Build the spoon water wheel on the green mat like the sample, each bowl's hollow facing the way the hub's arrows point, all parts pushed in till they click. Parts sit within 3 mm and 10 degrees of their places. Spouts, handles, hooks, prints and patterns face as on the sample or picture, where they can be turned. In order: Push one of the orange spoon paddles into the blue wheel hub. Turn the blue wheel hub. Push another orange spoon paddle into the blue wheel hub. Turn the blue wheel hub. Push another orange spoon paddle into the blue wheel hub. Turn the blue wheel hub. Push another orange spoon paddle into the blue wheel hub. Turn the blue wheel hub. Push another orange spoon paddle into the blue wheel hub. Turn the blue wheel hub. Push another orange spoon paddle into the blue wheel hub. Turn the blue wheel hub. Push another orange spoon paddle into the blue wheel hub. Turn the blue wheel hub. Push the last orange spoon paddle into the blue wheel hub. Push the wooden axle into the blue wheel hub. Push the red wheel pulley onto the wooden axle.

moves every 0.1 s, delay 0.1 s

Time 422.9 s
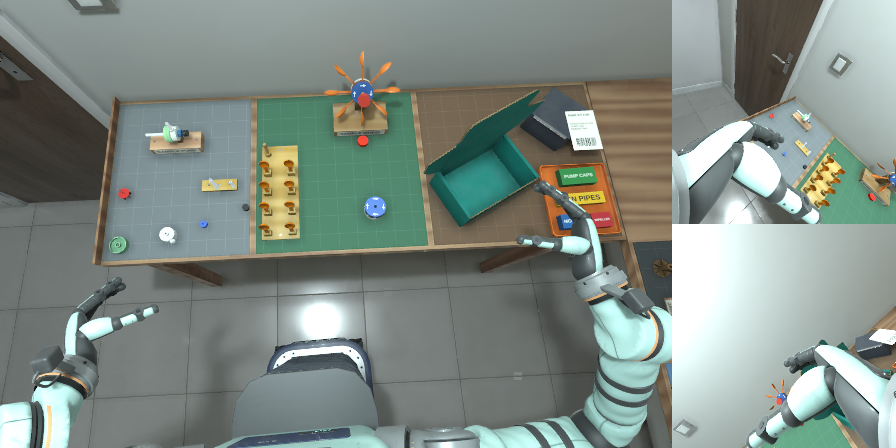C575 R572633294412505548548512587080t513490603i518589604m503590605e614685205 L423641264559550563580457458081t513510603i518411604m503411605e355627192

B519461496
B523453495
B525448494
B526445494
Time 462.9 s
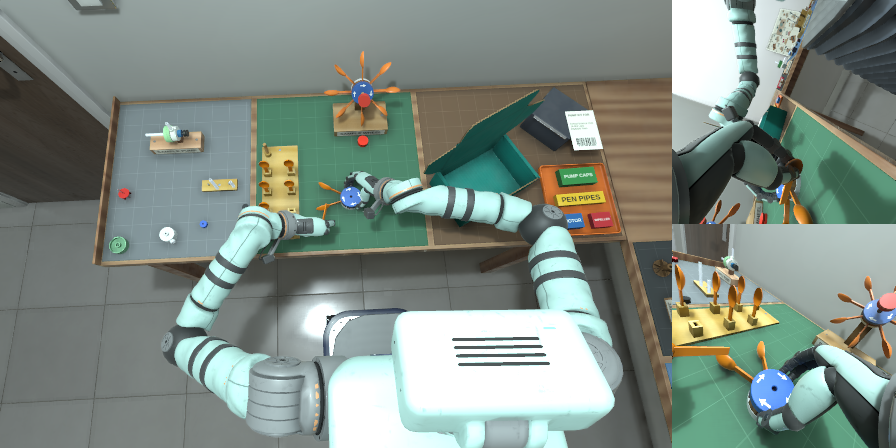C575 R509734337464592485461500592049t513508605i518570605m503568605e607690303 L492726313528589535404526511000t513468604i518458605m504457605e419708243

L512510491516517511500
L511512495513514508500
L509514498509510506500
L506514501505505504500
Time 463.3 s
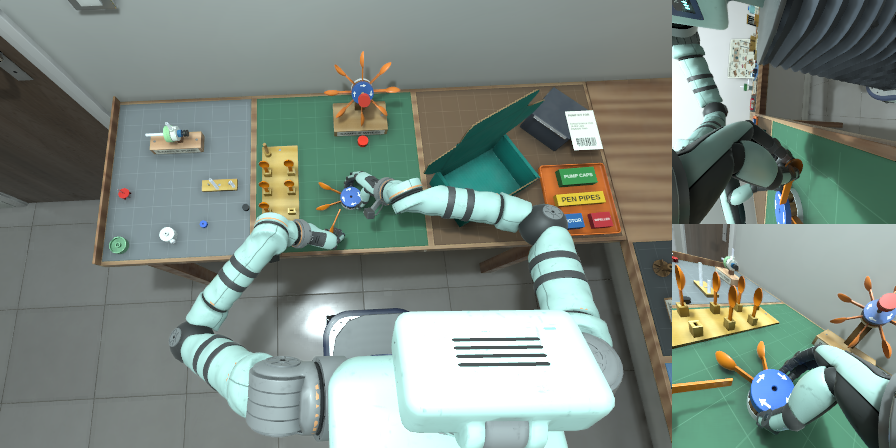C575 R509734337464592485461500592049t513508605i518570605m503568605e607690303 L496731310525583550408504539000t513468604i518458605m504457605e422711245

L504512503
L502507502t503489496
L501501500500500500500
hold
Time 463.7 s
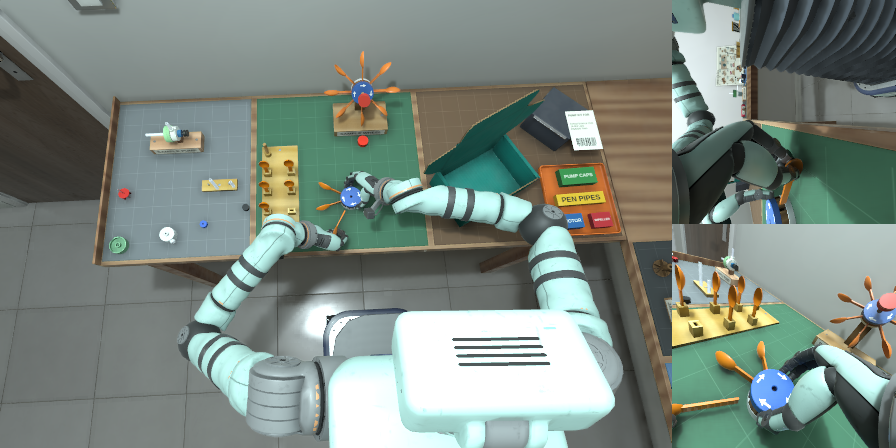C575 R509734337464592485461500592049t513508605i518570605m503568605e607690303 L498737312524582552410499543000t513468604i518458605m504457605e424714245

L501498499
hold
L502499502501501501500
L503499505502501502500
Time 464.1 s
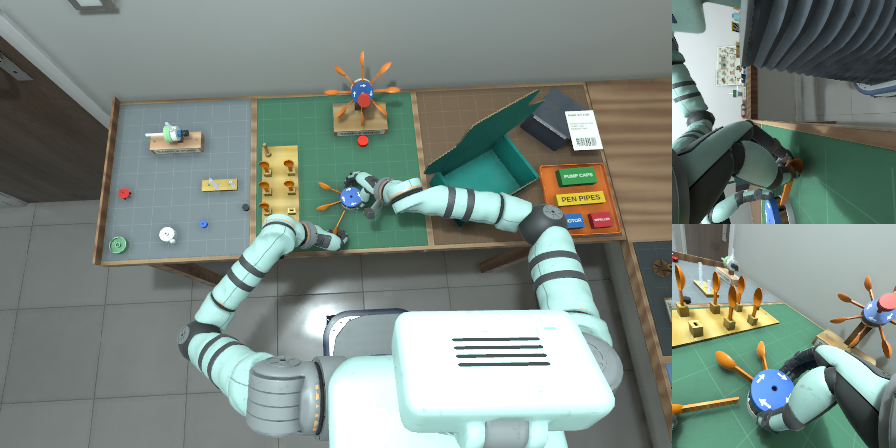C575 R509734337464592485461500592049t513508605i518570605m503568605e607690303 L498737312524582552410499543000t513467604i518458605m504457605e424714245

L503499505e506504505
L502498504
L503498503501500500500
L503499503
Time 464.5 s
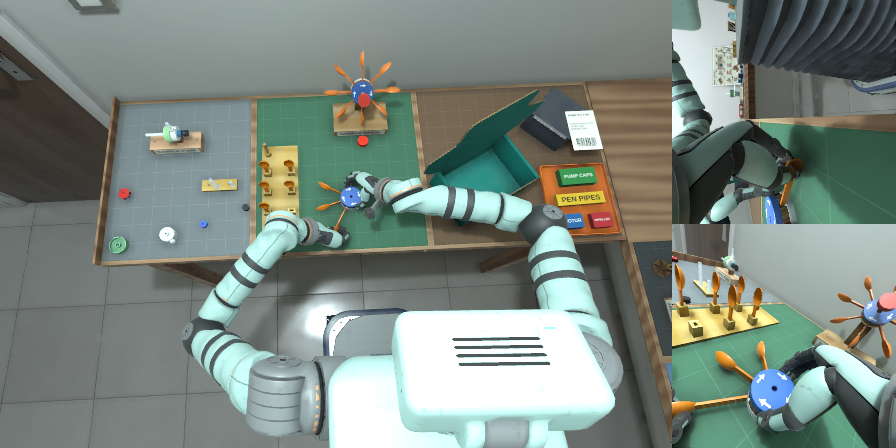C575 R509734337464592485461500592049t513508605i518570605m503568605e607690303 L499737314523581553410497544000t513467604i518458605m504457605e426715247

hold
hold
L501498499
hold
Rt501515499i499491500 Lt503486495i499511496m500505498
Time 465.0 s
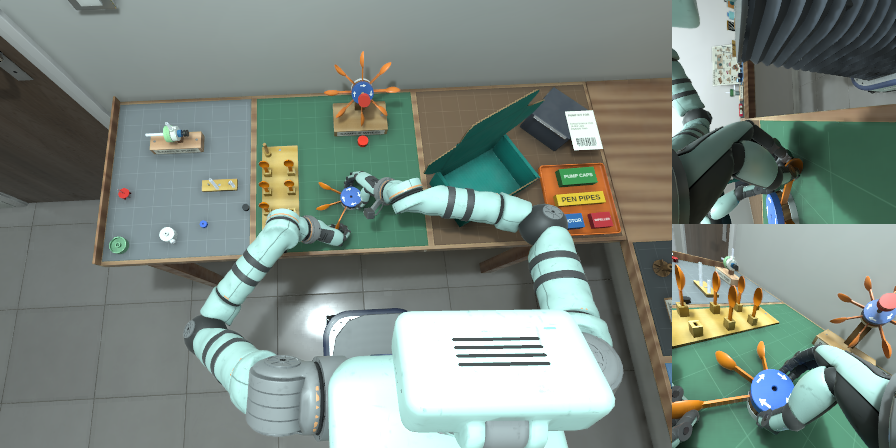C575 R509734337464592485461500592049t513508605i518570605m503568605e607690303 L500737315523581554410497544000t513467604i518458605m504457605e427715248

Rt502527495i499483498m501490498 L502499501t504475488i497518491m500508496
Rt503538490i499475496m501486497 L503499504t505466480i496525486m500512493
Ri499475495 L504498505
Rt503539488i499474494m500485496 L504498505t506467480m501513493
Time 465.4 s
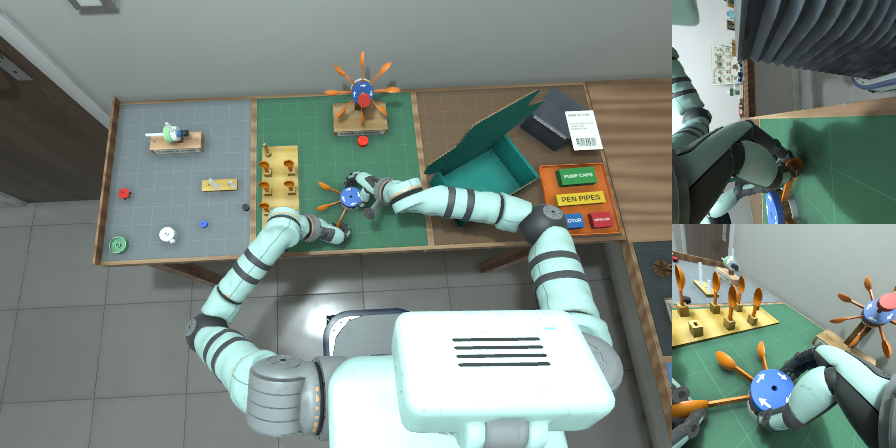C575 R509734337464592485461500592047t513509605i518570605m504568605e607690303 L500737316523581554410497544000t513466604i519458605m504458605e427715249

R500499498i499474494 L503498504i495526484m500513492
R499499497t504539488 L503498504
R499500495 L503498504
R498501494 L503498505
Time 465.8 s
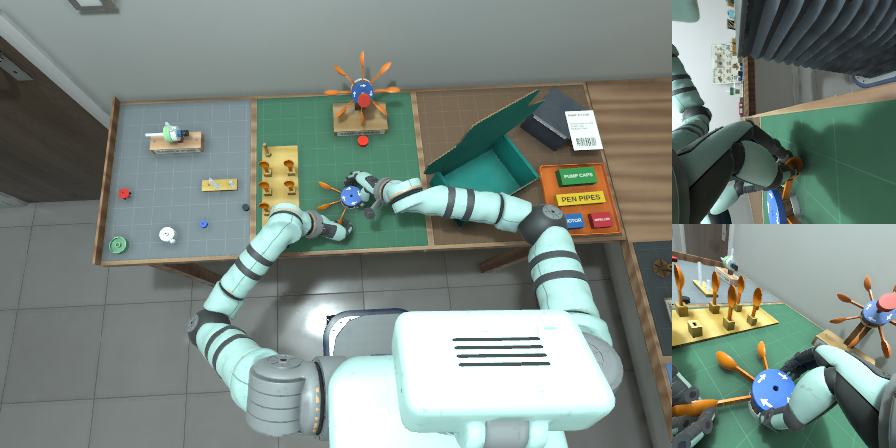C575 R509734337464592486462499592047t511510604i518570605m503569605e607690303 L501737318523581554410497544000t514465604i519458606m504458605e428715251

R497501493t506536489i499472494m501482496 L503499506
R497501492 L503499506
hold
Rt506536489i500471494m502482496
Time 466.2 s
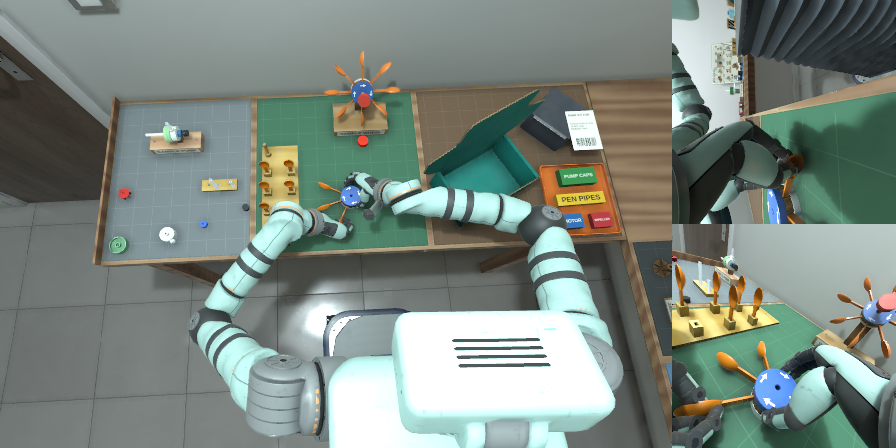C575 R509734336464592486462499592047t509512604i517572605m502571606e607690303 L502737319523581553410497544000t516464603i519457606m504458605e429715252

hold
hold
R500500497t506529493i500476496m502484497 L501498501t500483493i497515494m500506497
R501498501t506523495i499479497m501485497 L500498498t500501500i500501500m500501500
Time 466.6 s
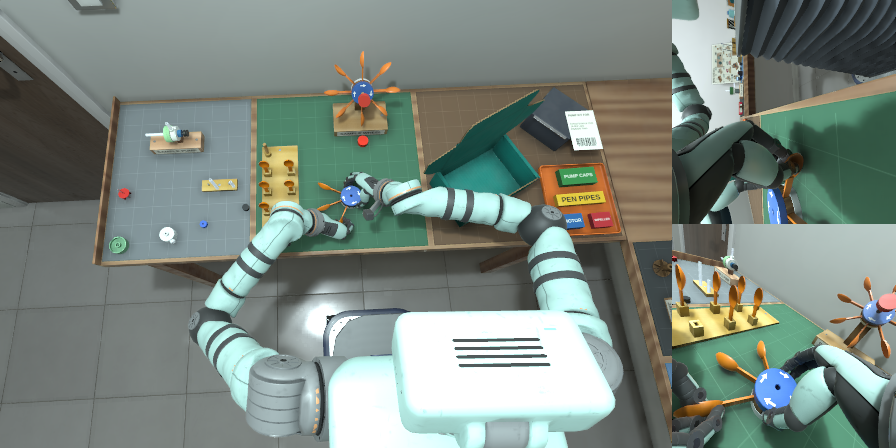C575 R509734336464592486462499592047t509512604i518573605m502571606e607690303 L502737319523581554410497544000t516464603i519457606m504458605e429715252

Rt505519497i499482498m501487498 L500499498t500501500i500499500m500499500
R501498499t503517497i499485498m501490498 Lt500501499i501499500m500498499
Rt501516498i499488499m501492499 Lt500500499i500498500m500497499
Rt501515498i499490499m501493499 Lt500501499i500496500m500497500
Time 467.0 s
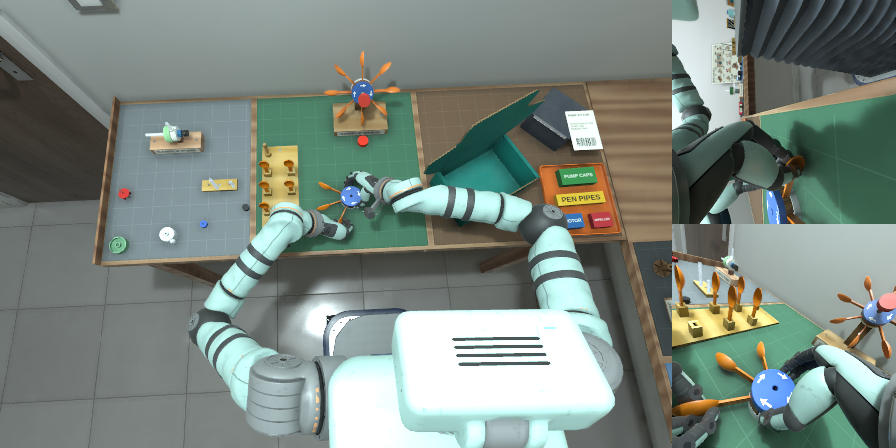C575 R509734337464592485461500592048t511509604i518571605m503569606e607690303 L501737319523581554410497544000t516468604i519456606m503457605e428715252

Rt500515499m500494499 Lt499508500i501487499m500491501
Rt500514499i500491500 L500497498t498513501i500483499m500489501
Rt500514499i500492500 L498490493t497511501i499486497
Rt500513499m501495499 L494482489499499499500t498504501i499495499
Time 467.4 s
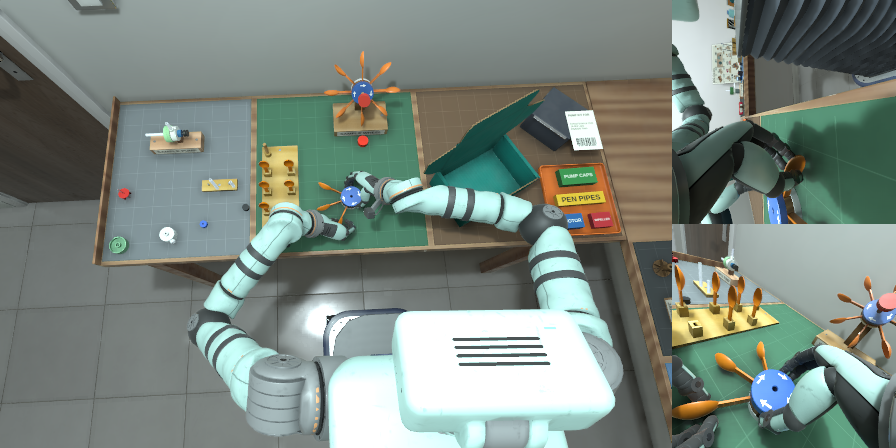C575 R509734337464592485461500592049t511508604i518570605m503569606e607690303 L501736318523581554410497544018t515476604i519445606m503447605e428715252

L484478493493493496500i499501500
L476477499487487492500
L472479504484484489500e485487492
R500499499500501500500 L469482507482482488500i500501500e487489491
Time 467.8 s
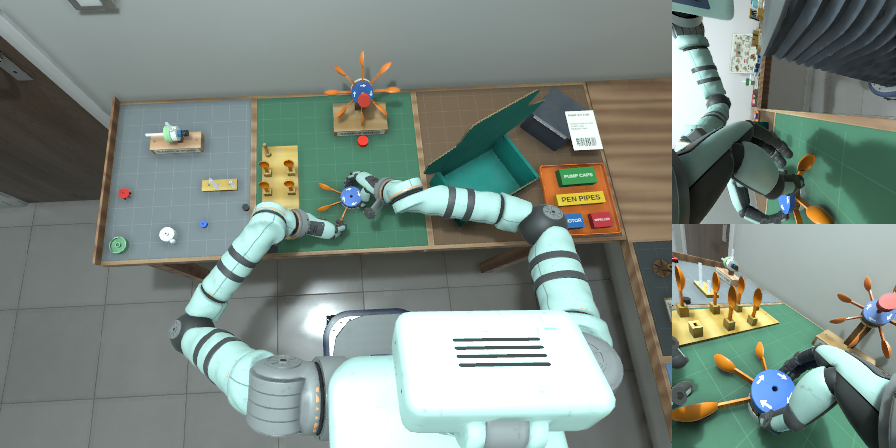C575 R509734337464592485461500592049t510508604i518570605m503569606e607690303 L493727316524586546405510531022t513478605i518443605m503444605e421709249

R501499499500505500500 L469483508482481488500
R501498498500511500500t500512499 L470482508482481488500
R501498497500517500500 L470482507482482489500
R501499497500522500500e488509497 L469483507483482489500
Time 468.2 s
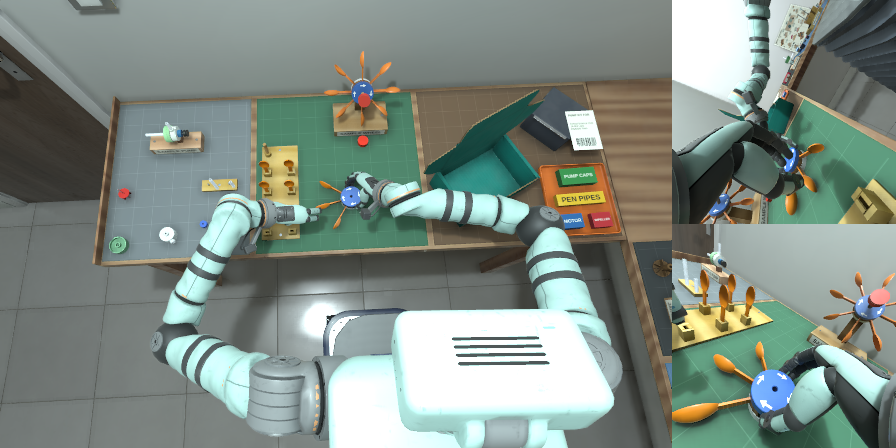C575 R509734337462592489473500596049t510508604i518570605m503569606e606691303 L479720319530591528405532496022t513478605i518444605m503444605e415703245

R501499497500525500500 L469483507483481488500
R501498498501526500500 L470484507482481488500
R501498497501526500500 L472486507482482489500
R501499497500524500500 L474488507483482489500
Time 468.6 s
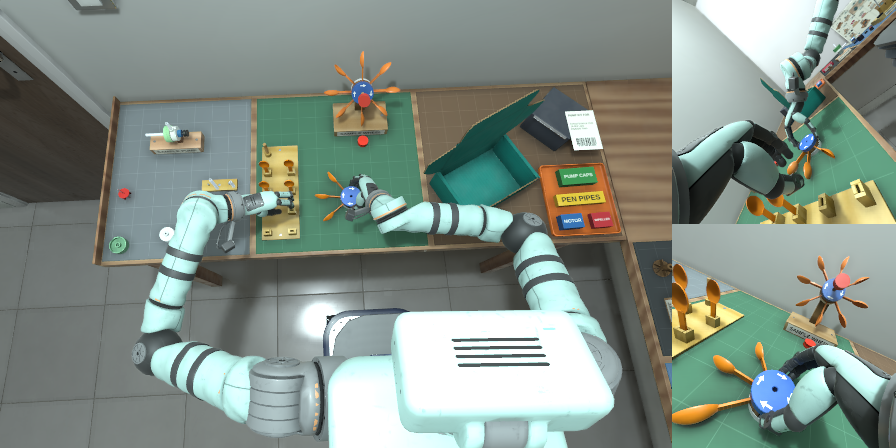C575 R509734336461592504511500599049t510508604i518570605m503569606e600697301 L465713322541590513419543460022t513478605i518444605m503444605e410696240

R501499498500518500500 L477493505482481489500
R500499498500513499500t501509500i500495500m500496500e485505497 L480497504482481489500
R500499498500507499500t500503500i500498500m500499500 L483500503483482489500
R501499499t500499500i500501500m500501500 L485503503483481488500
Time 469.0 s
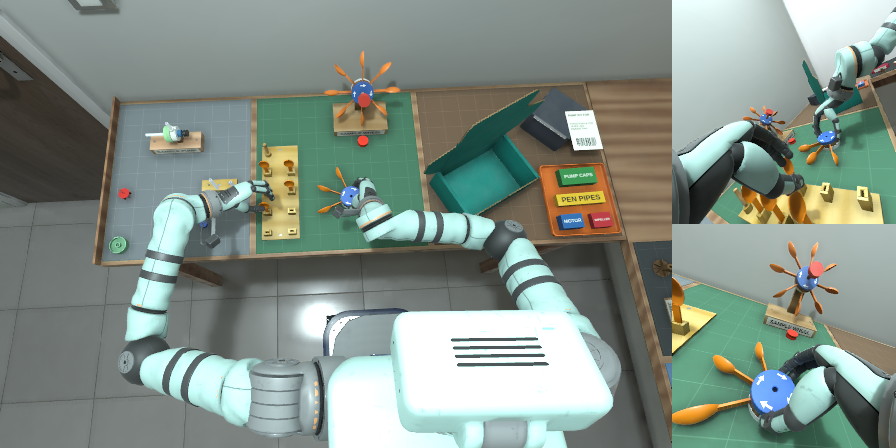C575 R509734336463592513535500594049t510508604i519570605m503569606e592702298 L455711324555584502443539428022t513478605i518444605m503444605e407691237

Rt500499500i500501500m500501500 L487505502482481488500
R501497499501499500500t500498500i500502500m500502500 L487506502482482489500
R501491499501495500500t500498500i500503500m500503500 L487507502483482489500
R501485500500490500500t501495500i500506500m500507500 L488507501483481489500
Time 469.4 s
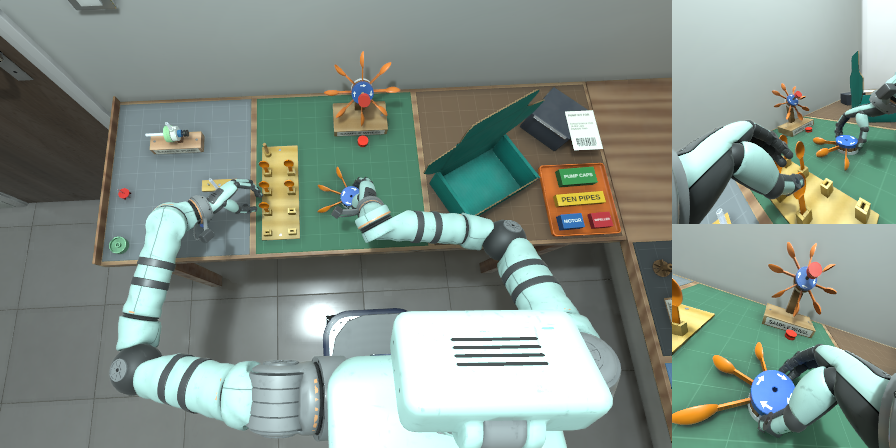C575 R509733336463592514534500594053t509505604i519572606m503571606e591702298 L449714326570572498473524407022t513478605i518444605m503444605e405687233

R501487501500483500500t502494500i499506500m500508500 L488506501483482489500
R502492501500478500500t502496500m500506499 L490506501485484490500
R502495501500475501500t502498500 L499508500489489494500
R501497502499473501500e521484506 L507508500494494497500
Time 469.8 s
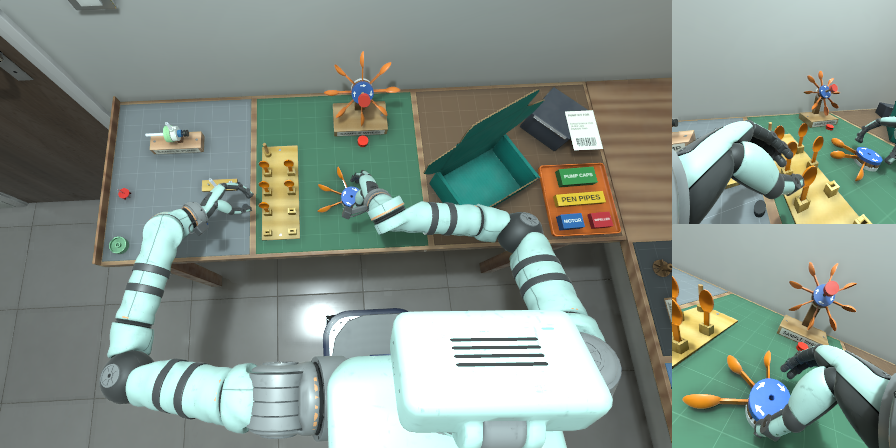C575 R509729336461592503507499600065t511500604i518578606m503578605e598697301 L444717327580559502501502400022t513478605i518444605m503444605e404683230

R501498502499474500500 L507504500
R501499501500476500500t501500500 L503500499500499500500
R501499500500481501500
R501497500500487501500
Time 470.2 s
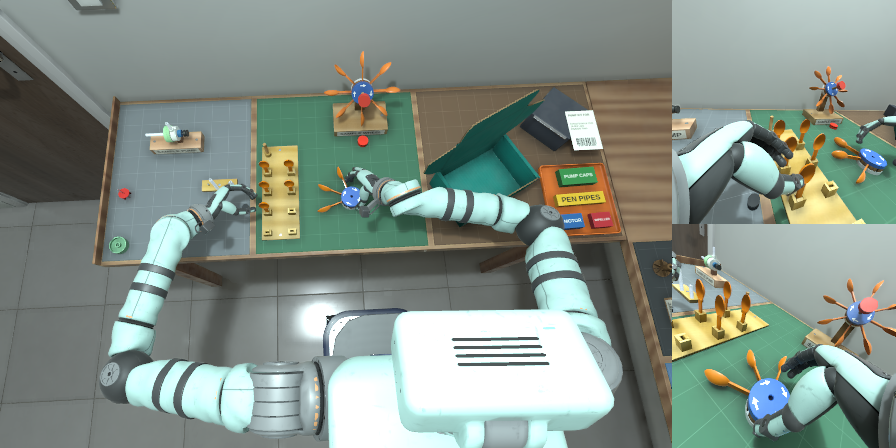C575 R509729337463592488469500595066t512500604i518578606m503579605e606691303 L446719327582558503505499400022t513478605i518444605m503444605e404683230

hold
hold
R501499500500500500500
hold
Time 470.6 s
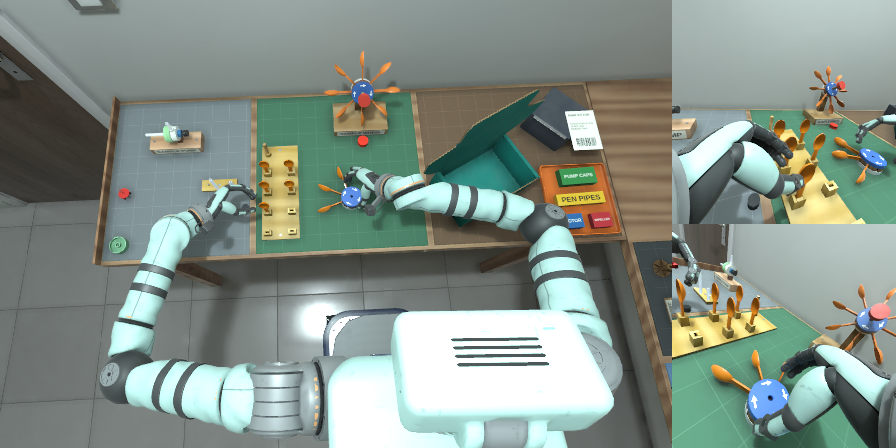C575 R509729337464592485462500592066t513500604i518578606m503579605e607689303 L446719327581558503505499400022t513478605i518444605m503444605e403683230

hold
R501504498500498500500 L508502499
R502509498500496500500t500503500i500498500m500497500 L514506500t500497500i500502500m500503500
R502510498500497500500t500505500i500496500m500495500 L515507500t500495500i500504500m500505500
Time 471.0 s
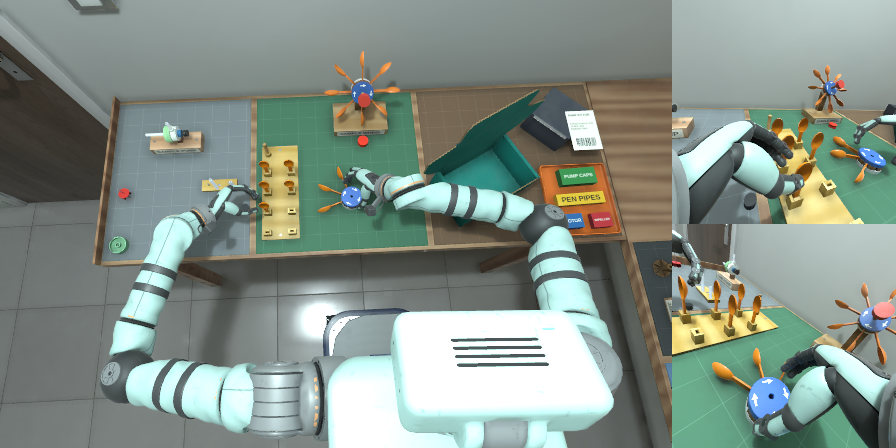C575 R509730337464592484459500591065t513500604i518578606m503579605e607690303 L448720327582558503504499400021t513478605i518444605m503444605e404683230

R502509499t500505500m500495500 L513507499t500495500m500505500
R501504499500499500500t500505500i500496500m500495500 L508504499t500495500i500504500m500506500
R501500498t500505500i500496500m500495500 Lt500495500i500504500m500506500
Rt500505500i500496500m500495500 Lt500495500i500504500m500506500
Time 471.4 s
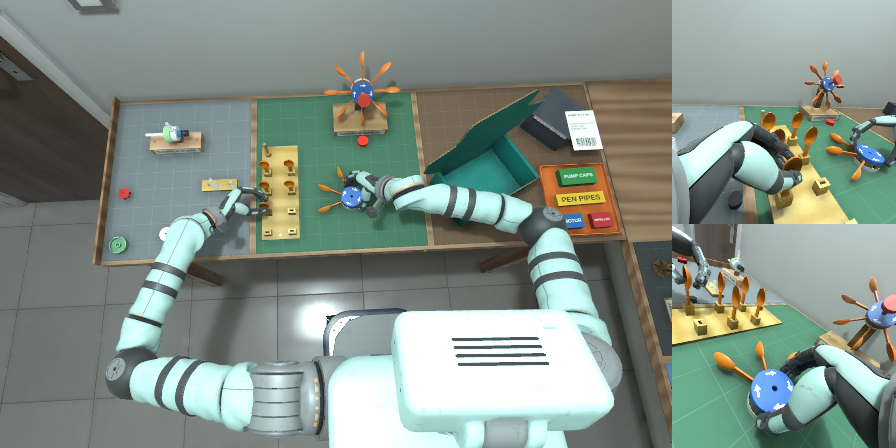C575 R510734337465592483457500590055t513506604i518574606m503573605e607691302 L452723327582558503505499400011t513472605i518448605m503450606e404685231

Rt500505500i500496500m500495500 Lt500495500i500505500m500506500
Rt500499500i500501500m500498500 Lt499495500i500505500m500505500
Rt500504500i500498500 Lt499495500i500505500
Rt500509500i500496500 Lt500499500i500505500m500501499
